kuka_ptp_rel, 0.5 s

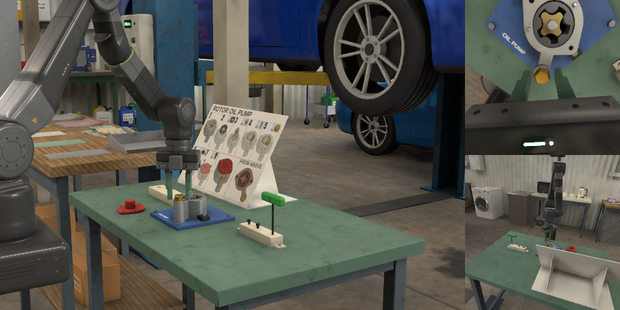R joints -22 47 90 0 44 150, 539 126 884, -1 0 -100, 79 -62 -1, 38. Torso joints 494. Base. Camera -172 -1338 1298, 51 84 -19, 86 -52 -1

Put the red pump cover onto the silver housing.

PTP_REL {A1 -0.15, A2 -0.23, A3 0.64, A4 -0.16, A5 -1.06, A6 1.25}
